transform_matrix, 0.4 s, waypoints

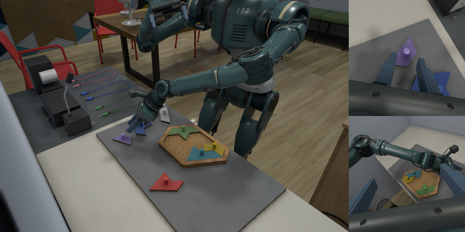R 355 -79 409, 44 80 -41, 81 -55 -20, 110. L 598 -34 84, 51 -42 -75, -64 -77 0, 35. Base. Camera 953 653 653, -52 -63 -57, -76 65 -2
right matrix: 0.390 0.807 0.444 0.355 0.240 -0.554 0.797 -0.079 0.889 -0.204 -0.410 0.409; gripper: 0.110
left matrix: 0.577 -0.635 0.514 0.598 -0.474 -0.772 -0.423 -0.034 0.665 0.001 -0.746 0.084; gripper: 0.035
base: 0.000 0.000 0.000

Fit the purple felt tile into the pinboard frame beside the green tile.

left matrix: 0.577 -0.635 0.514 0.627 -0.474 -0.772 -0.423 -0.056 0.666 0.000 -0.746 0.039
